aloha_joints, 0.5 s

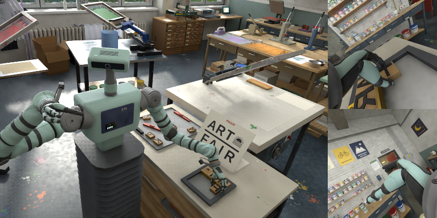R joints 30 82 29 132 66 -83 147, 396 -347 677, 88 48 3, 44 -82 35, 81, tips 13 -10 103, 18 89 104, 3 90 105. L joints 9 25 14 86 67 -63 3, 497 381 29, 21 -29 -93, -98 -3 -21, 49, tips 12 -7 104, 18 -71 105, 4 -67 105. Torso joints 360. Base. Camera 1043 -560 1083, -65 58 -49, 63 77 9
[0.152, 0.433, 0.246, 1.495, 1.163, -1.093, 0.052, 0.61, 0.012, -0.007, 0.104, 0.018, -0.071, 0.105, 0.004, -0.067, 0.105, 0.530, 1.433, 0.511, 2.306, 1.145, -1.448, 2.570, 1.00, 0.013, -0.010, 0.103, 0.018, 0.089, 0.104, 0.003, 0.090, 0.105, 0.360, 0.000, 0.000, 0.000]

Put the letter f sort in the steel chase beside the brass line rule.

[0.182, 0.436, 0.241, 1.456, 1.160, -1.084, 0.043, 0.63, 0.012, -0.008, 0.104, 0.017, -0.071, 0.105, 0.004, -0.072, 0.106, 0.531, 1.434, 0.510, 2.305, 1.144, -1.448, 2.571, 1.00, 0.013, -0.010, 0.103, 0.018, 0.089, 0.104, 0.003, 0.090, 0.105, 0.360, 0.000, 0.000, -0.001]
